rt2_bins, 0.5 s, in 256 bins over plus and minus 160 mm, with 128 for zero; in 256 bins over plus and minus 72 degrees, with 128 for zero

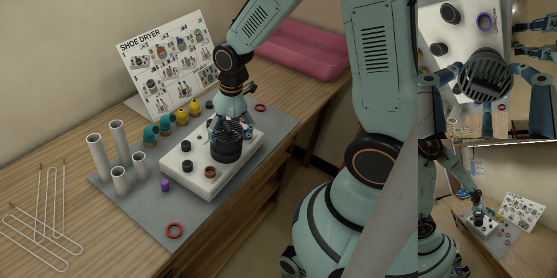R 359 -11 151, 0 0 -100, -78 63 0, 90, tips 0 -56 147, 44 25 146, -46 26 147. Base. Camera 2 531 756, 44 -56 -70, -78 -62 1

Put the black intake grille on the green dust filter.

0 129 128 119 129 128 98 119 128 128 128 128 128 128 128 128 128 128 128 128
